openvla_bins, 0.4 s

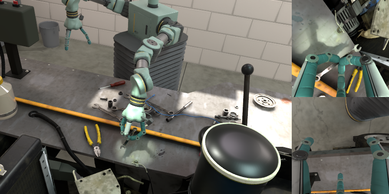R -405 -312 1487, -9 79 60, 65 50 -57, 142, tips 0 -82 147, 71 41 147, -71 41 147. L -70 170 1046, -23 95 23, -29 16 -94, 4, tips 0 5 130, 12 -4 132, -12 -4 132. Camera 796, 9 -80 -60

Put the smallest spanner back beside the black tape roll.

128 128 128 128 128 128 255 128 128 128 128 128 128 128 128 128 129 114 144 128 177 161 0 128 128 128 128 128 128 128 128 128
